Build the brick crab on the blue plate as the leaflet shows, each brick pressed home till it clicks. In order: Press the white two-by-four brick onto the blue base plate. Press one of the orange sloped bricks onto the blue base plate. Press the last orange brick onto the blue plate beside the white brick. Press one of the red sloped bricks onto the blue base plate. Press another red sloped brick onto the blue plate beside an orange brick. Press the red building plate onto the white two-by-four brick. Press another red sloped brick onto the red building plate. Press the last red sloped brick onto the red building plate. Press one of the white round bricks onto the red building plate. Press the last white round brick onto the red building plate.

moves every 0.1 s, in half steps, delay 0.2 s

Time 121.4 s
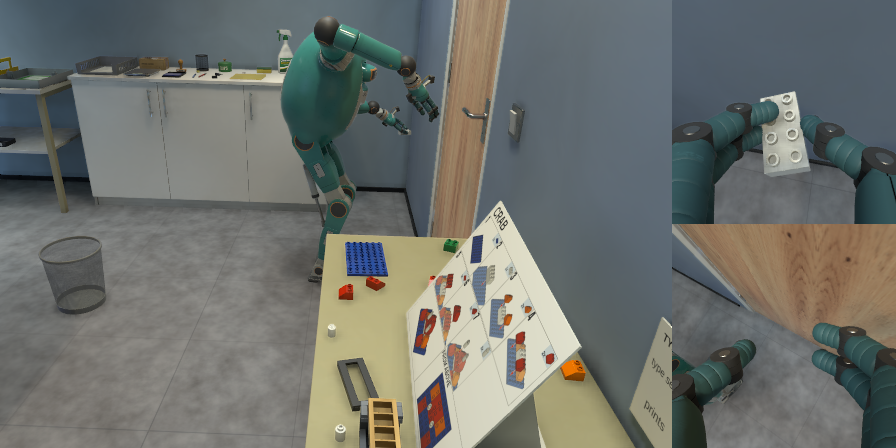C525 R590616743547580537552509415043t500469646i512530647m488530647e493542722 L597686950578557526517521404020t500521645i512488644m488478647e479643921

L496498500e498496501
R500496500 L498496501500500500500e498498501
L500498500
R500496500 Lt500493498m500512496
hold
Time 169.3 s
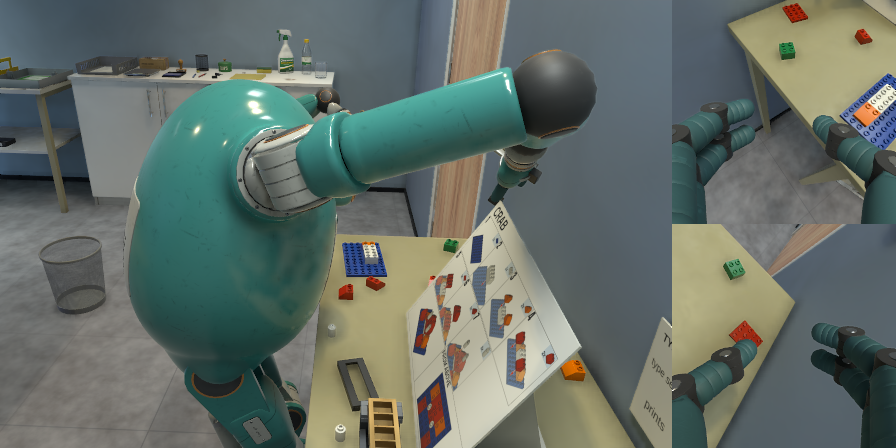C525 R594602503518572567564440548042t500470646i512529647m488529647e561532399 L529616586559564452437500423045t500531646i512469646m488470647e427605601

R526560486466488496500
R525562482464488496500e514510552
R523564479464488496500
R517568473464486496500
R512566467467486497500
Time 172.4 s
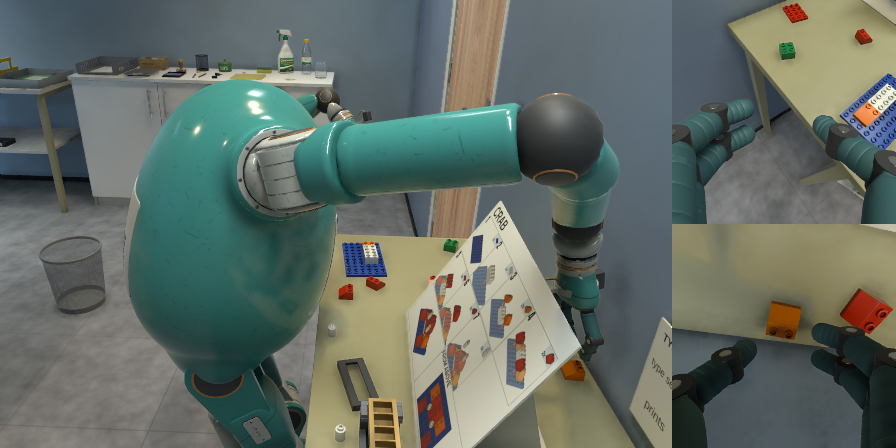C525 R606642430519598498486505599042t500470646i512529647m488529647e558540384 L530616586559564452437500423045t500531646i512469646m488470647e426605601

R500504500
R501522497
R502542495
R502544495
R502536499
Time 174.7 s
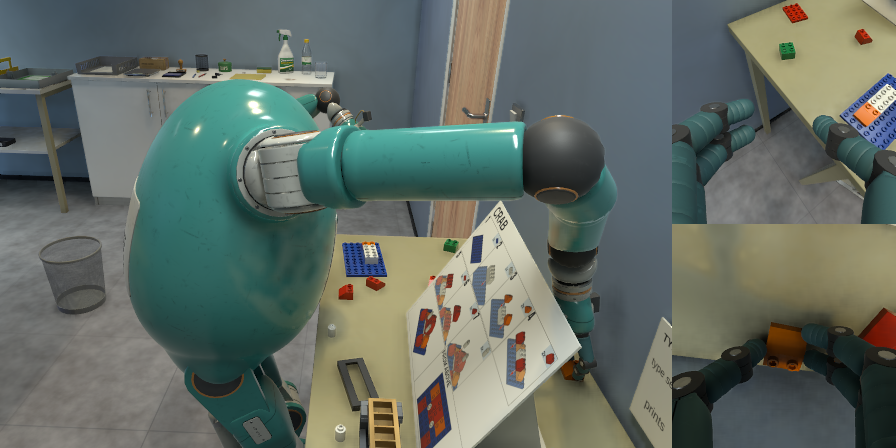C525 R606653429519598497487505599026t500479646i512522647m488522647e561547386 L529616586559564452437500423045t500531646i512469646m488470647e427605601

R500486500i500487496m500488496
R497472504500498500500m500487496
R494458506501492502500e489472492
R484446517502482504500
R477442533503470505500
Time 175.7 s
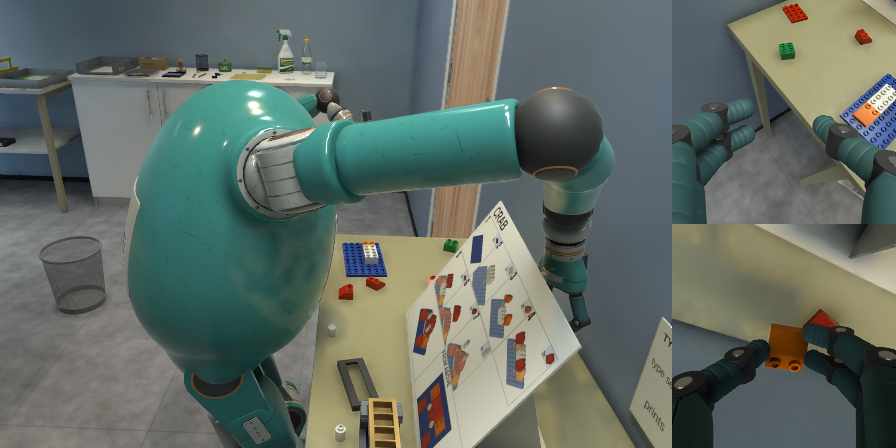C525 R600637441513599504458502591025t500481645i512522647m488523646e559539387 L529616586559564452437500423045t500531646i512469646m488470647e427605601

R505492602494464510500e534512589
R500500606492464511500e531520597
R494504608493464508500e525522598
R479506604494464506500e516520594
R462514599496464505500e509522586
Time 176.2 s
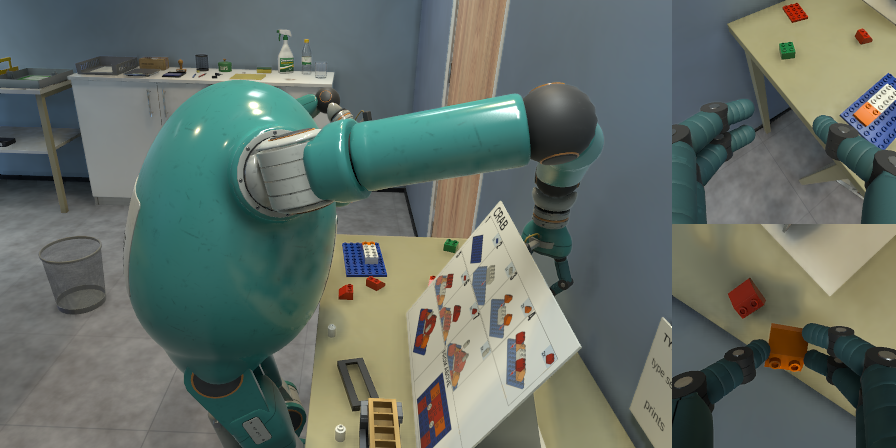C525 R599636467503600502429500571024t500481645i512522647m488523646e567542411 L530616586559564452437500423045t500531646i512469646m488470647e427605601

R447516592499464503500e503516573
R435518582501462502500e499512562
R423512573504462500500e497504549
R414504564506464499500e495494537
R407496550509464500500t500513496i500486495e494486523
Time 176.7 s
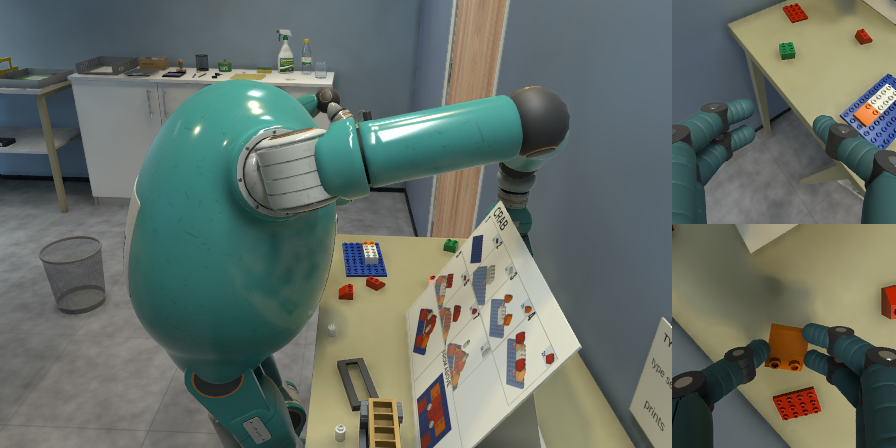C525 R585640492499600500409499542024t500481645i512522647m488523646e567546430 L530616586559564452437500423045t500531646i512469646m488470647e427605601

R403488538511464499500e492480515
R401484535512464498500e491476516
R398484534510464497500
R396488535510464497500
R399490536510464497500
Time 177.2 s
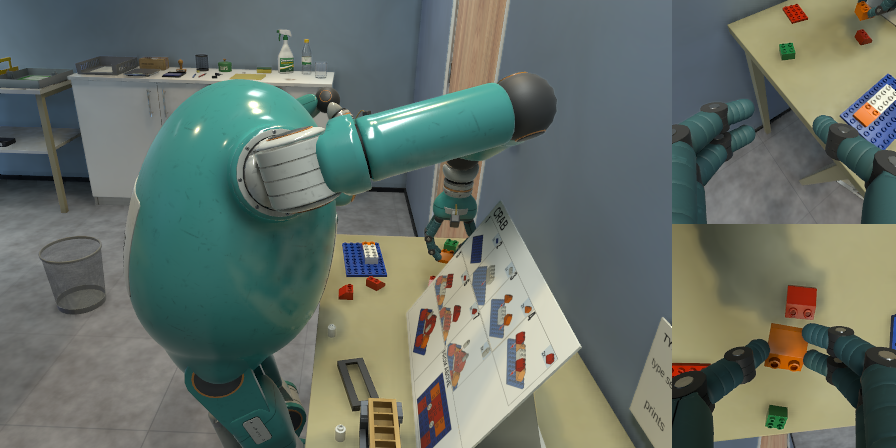C525 R559637505500600509400499509025t500480645i512522647m488522646e565541436 L529616586559564452437500423045t500531646i512469646m488470647e427605601

R398500534509464495500e483490550
R403510531509466495500e481494558
R421524526507472496500e484508551
R446538518505480497500e490524541
R472534511e494522528
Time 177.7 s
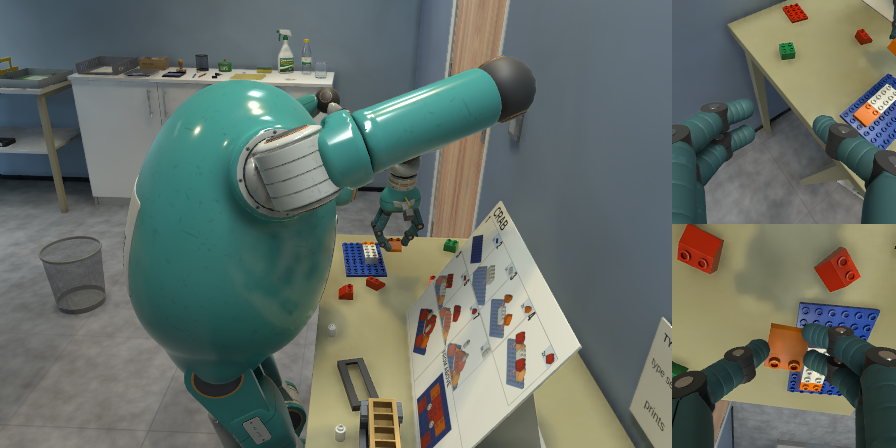C525 R532637514500598517403504477025t500480645i512522647m488522646e561540449 L529616586559564452437500423045t500531646i512469646m488470647e427605601

R490528503501496502500e500520513
R498514501
hold
hold
hold
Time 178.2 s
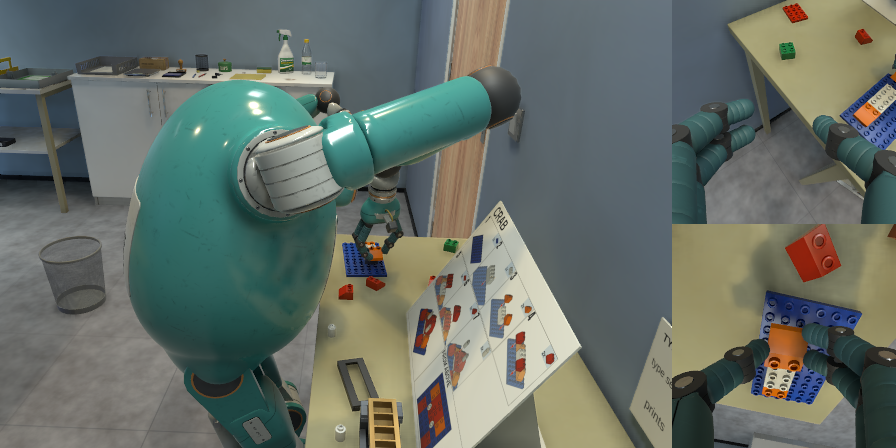C525 R526644516499598519405505470025t500480645i512522647m488522646e560543453 L530616586559564452437500423045t500531646i512469646m488470647e427605601

R500508500499502503500t500517494i500483494m500485495
R498518501t500518493i500482493m500484495
R496524500498502505500
R496522502498502505500
R497516504
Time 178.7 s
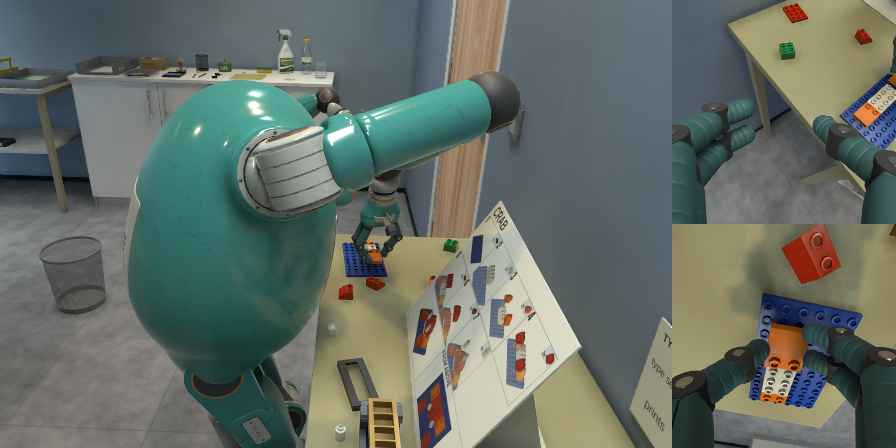C525 R526647516497598518404503471024t500481645i512522647m488522646e560546454 L529616586559564452437500423045t500531646i512469646m488470647e427605601

R500510504
R499506503
hold
hold
R500500500t500517494
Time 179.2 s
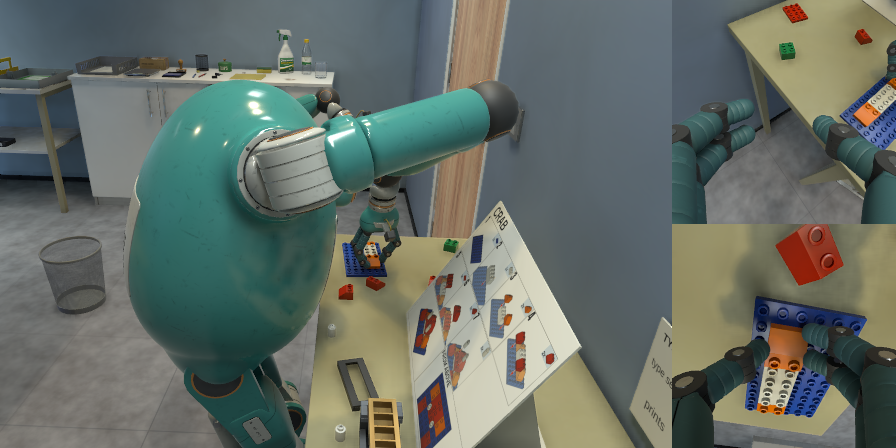C525 R525650517496598518404501472024t500481645i512522647m488522646e560549455 L529616586559564452437500423045t500531646i512469646m488470647e427605601

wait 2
R500500500501500502500
R501502502500498504500
hold
R500502500
R500502500t500516494i500483494m500486496
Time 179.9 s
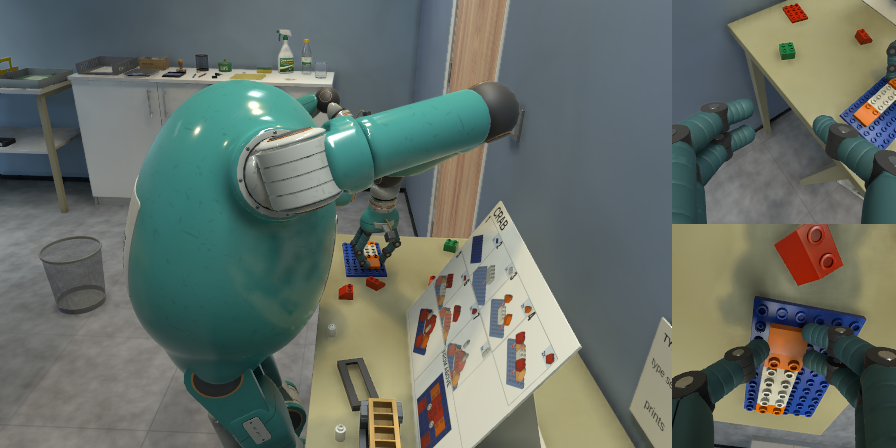C525 R526650517494598518404500471024t500480645i512522647m488522646e561550454 L529616586559564452437500423045t500531646i512469646m488470647e427605601

R500504500
R500508500
R500510500i500485494m500484495
R499514498t500512496i500499500m500484495
R499516498t500509497i500504502m500486496
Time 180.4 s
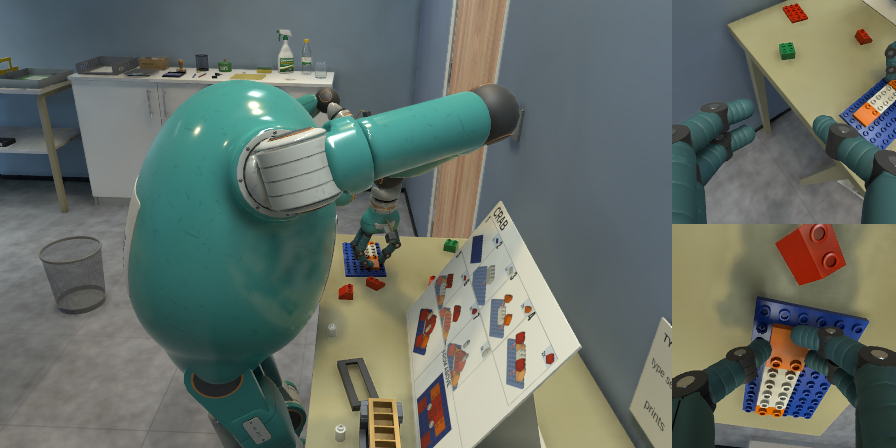C525 R526651517494598518404500471016t500483645i512507642m488524647e561550454 L529616586559564452437500423045t500531646i512469646m488470647e427605601

R499516498t500508498i500506503m500487496
R499512498t500507498i500504502
Rm500488497
Rt500507498i500504502
Rt500505499i500503502m500490498
R499508498t500502500i500501501m500497500
R499506498t500499500i500501500m500501500
R499504498t500498500i500502500m500502500
R499500498t500497500i500504500m500503500
Rt500496500i500505501m500504500
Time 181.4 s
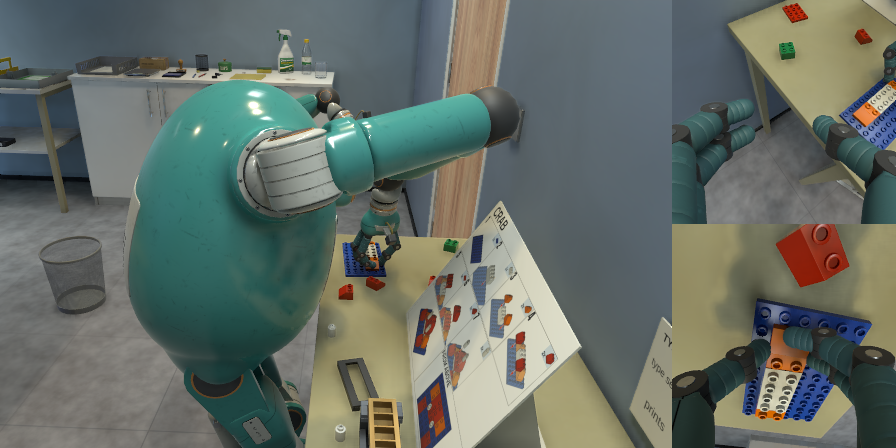C525 R526652517494598518404499471018t500481645i512508642m488525647e561551454 L529616586559564452437500423045t500531646i512469646m488470647e427605601

Rt500493500i500512503m500505500
Ri500513504m500502500
R500498500i500511503m500498500
R500494500i500508502
R502486499500502500500m500497500
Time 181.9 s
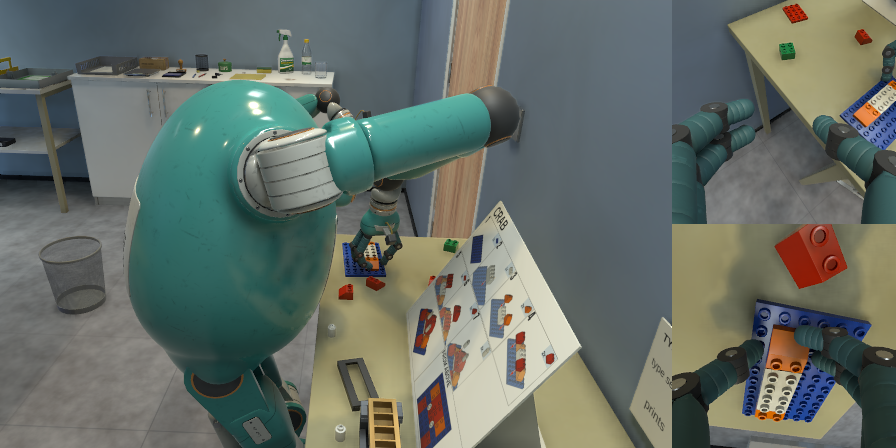C525 R526652517494598518404499471034t500474645i512520645m488530647e561551454 L529616586559564452437500423045t500531646i512469646m488470647e427605601

R504476498498510501500
R507468496497518504500t500497501i500504501m500502500
R513468495498526505500t500497500m500502500e502474483
R517472493497534506500t500498500
R518478491497538506500i500501500
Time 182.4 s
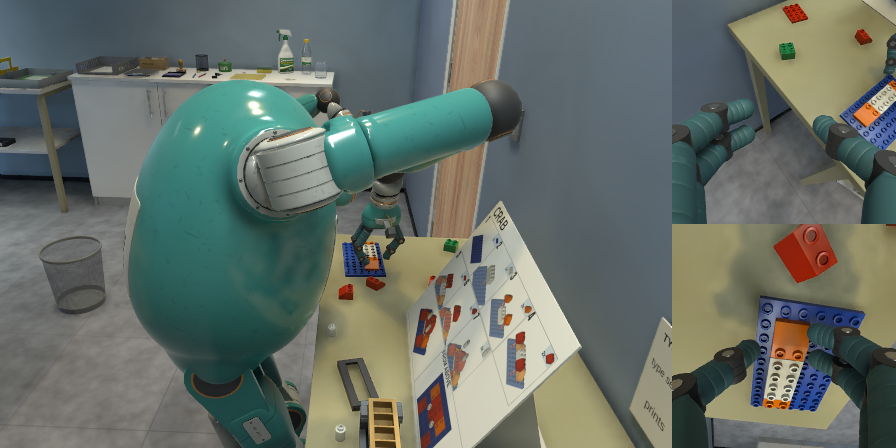C525 R527646516494598518402498480038t500472645i512527647m488527647e561546452 L529616586559564452437500423045t500531646i512469646m488470647e427605601

R519484492498538508500
R519488492496538509500
R519492492496536509500
R519492492497536506500
R518494491495538507500e502492487
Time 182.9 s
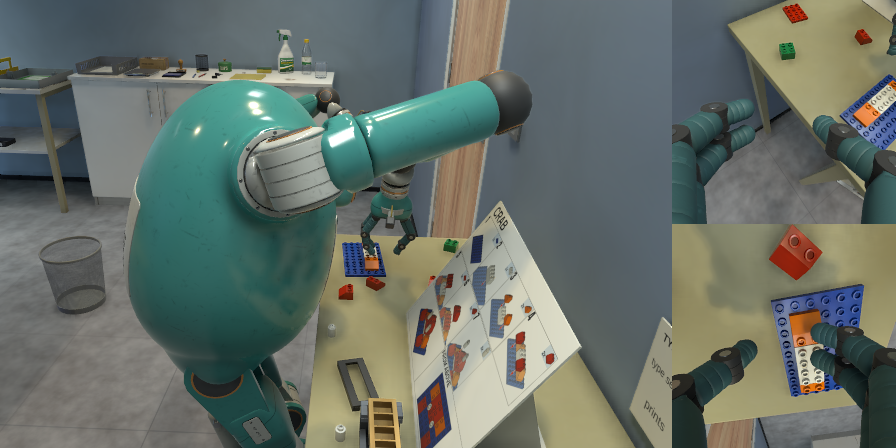C525 R532641514493598516402490515041t500470645i512528647m488529647e563544446 L530616586559564452437500423045t500531646i512469646m488470647e427605601

R518496491496538509500e502492487
R519496492496536509500
R519498492496536509500
R519498492496536509500
R519498490495536507500
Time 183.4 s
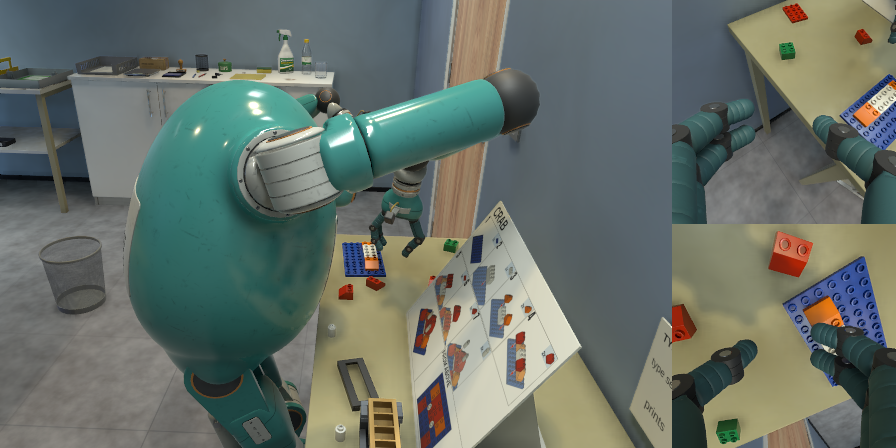C525 R537639512490598515414484548041t500470645i512528647m488529647e564543442 L529616586559564452437500423045t500531646i512469646m488470647e427605601

R518498491495536507500
R519500492494536510500
R520500491494538510500e502500487
R520500491496538509500e501496488
R520498491496536509500e501498486
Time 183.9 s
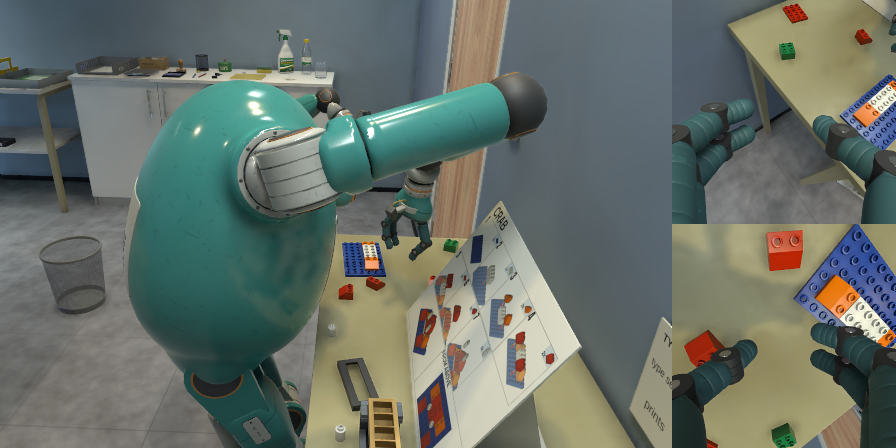C525 R542639509487598514437481575041t500470645i512528647m488529647e565544439 L529616586559564452437500423045t500531646i512469646m488470647e427605601

R519500490496536509500e505502484
R519498490496534509500e504500486
R511500494497520506500e502502492
R504498500
hold
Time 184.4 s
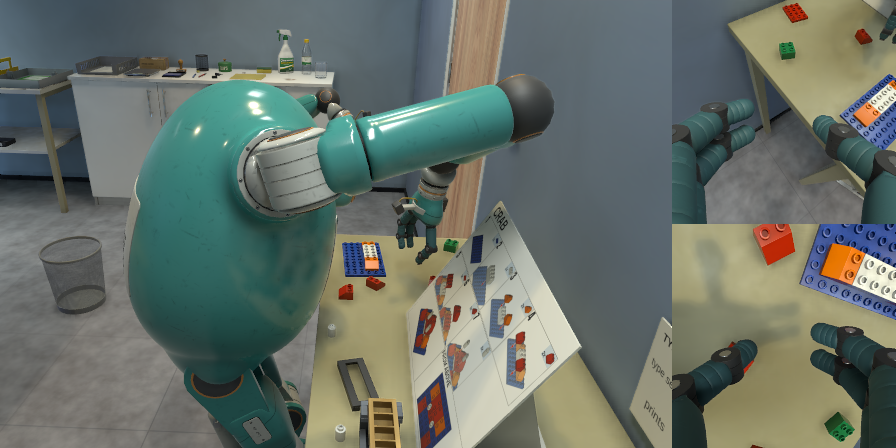C525 R547639507483598514466481592041t500470645i512528647m488529647e566544435 L530616586559564452437500423045t500531646i512469646m488470647e427605601

R500502500500500500500
R502500499500504500500
R511498494499516503500
R526496489497528506500
R547494477497536506500
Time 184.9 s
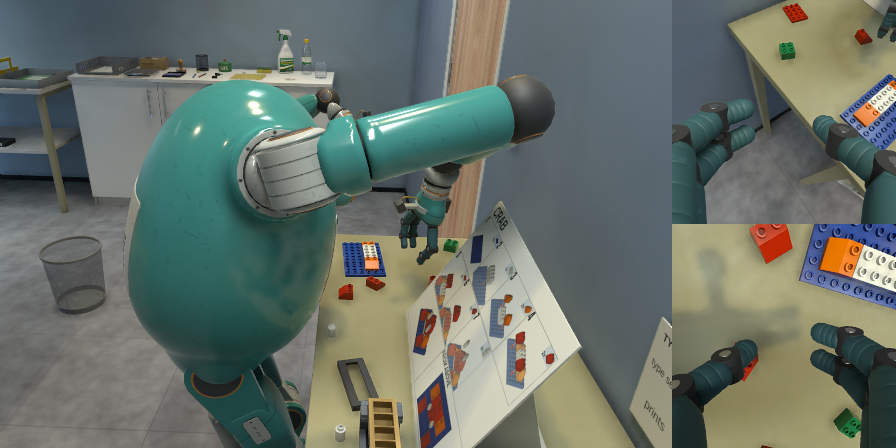C525 R547639507483597514469481593041t500470645i512528647m488529647e566544434 L529616586559564452437500423045t500531646i512469646m488470647e427605601

R564492468497538506500
R579492460497538506500e504500452
R586494457497538506500e504502452
R584494457497536506500e503506455
R574496460497536506500e503510462
